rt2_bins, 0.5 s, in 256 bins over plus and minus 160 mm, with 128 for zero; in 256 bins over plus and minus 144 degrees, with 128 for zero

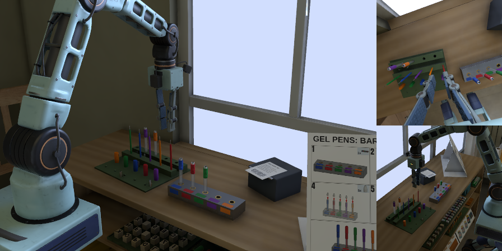R 524 18 180, 0 -1 -100, -12 -99 1, 23. Camera -509 -759 644, 78 52 -34, 56 -83 -1

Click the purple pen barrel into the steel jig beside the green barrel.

0 167 212 128 128 128 127 212
